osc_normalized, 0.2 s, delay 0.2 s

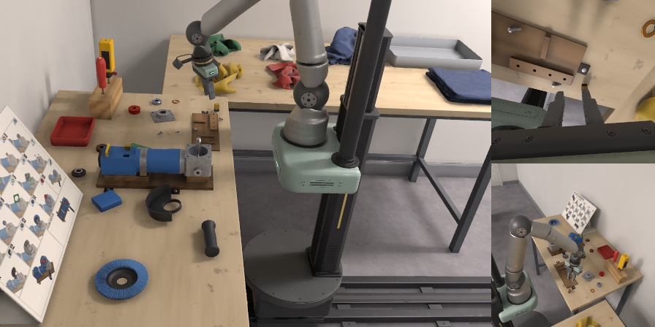R 366 -100 88, -20 -10 -97, 42 -91 1, 26. Camera 418 1464 847, -11 -83 -55, -99 7 8

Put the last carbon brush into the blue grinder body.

[-0.034, -0.051, -0.027, -0.001, 0.004, 0.007, 0.53]
